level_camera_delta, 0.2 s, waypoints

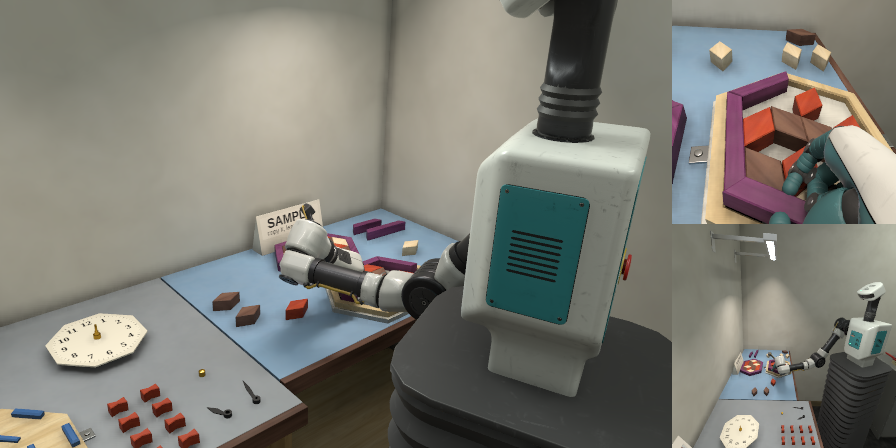R 26 688 1258, -11 88 46, 98 1 22, 7, tips 18 31 107, 18 61 108, 6 45 63, -10 42 56, -22 41 51. Base. Camera 730, 1 39 92, 100 -2 0

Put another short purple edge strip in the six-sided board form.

R500502500500500500493t499502499i501497499m500500500r500500500l501500501 B500500500
